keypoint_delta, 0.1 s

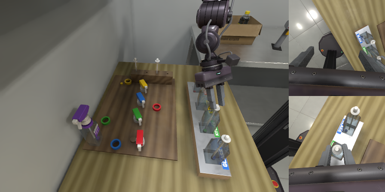R 245 374 333, 22 82 -53, -92 0 -39, 26. L 363 176 52, 0 100 0, -74 0 67, 110. Base. Camera 562, -1 70 71, 100 2 0

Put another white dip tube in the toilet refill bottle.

R500493501 L500500500500500500500500500 B500500500
